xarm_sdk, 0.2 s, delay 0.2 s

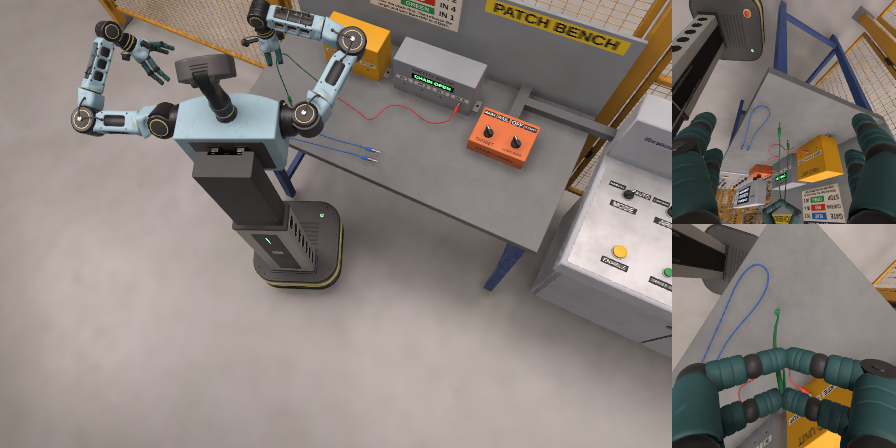R 379 -77 1205, 0 0 -100, 96 27 0, 0, tips 19 -3 110, 19 6 110, -19 5 109, -19 -8 109. L 364 333 1203, 2 -52 -85, 100 4 0, 112, tips 19 66 131, 19 -66 131, -19 -66 131, -19 66 131. Base. Camera -737 -539 2659, 32 13 -94, 6 -99 -12
right.set_servo_cartesian([379.3, -77.1, 1205.1, 179.8, 0.1, 105.6])
right.set_gripper_position(0)
right.move_thumb(18.6, -3.4, 109.8)
right.move_index(18.6, 6.5, 110.2)
right.move_middle(-18.6, 4.6, 109.1)
right.move_ring(-18.6, -8.2, 108.8)
left.set_servo_cartesian([364.4, 332.6, 1203.4, -179.9, 31.5, 92.6])
left.set_gripper_position(850)
left.move_thumb(18.6, 66.1, 131.1)
left.move_index(18.6, -66.1, 131.1)
left.move_middle(-18.6, -66.0, 131.1)
left.move_ring(-18.6, 66.1, 131.0)
base.move(0.0, 0.0, 0.0)

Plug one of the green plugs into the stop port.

right.set_servo_cartesian([431.1, -39.2, 1234.5, 179.8, 0.1, 118.6])
right.move_thumb(18.6, 5.3, 102.9)
right.move_index(18.6, -7.1, 98.5)
right.move_middle(-18.6, -7.2, 98.9)
right.move_ring(-18.6, 3.1, 99.7)
left.set_servo_cartesian([364.5, 332.7, 1203.2, -179.8, 31.5, 92.6])
left.move_thumb(18.6, 66.1, 131.0)
left.move_index(18.6, -66.1, 131.0)
left.move_middle(-18.6, -66.1, 131.0)
left.move_ring(-18.6, 66.2, 131.0)
base.move(0.1, 0.0, 0.0)
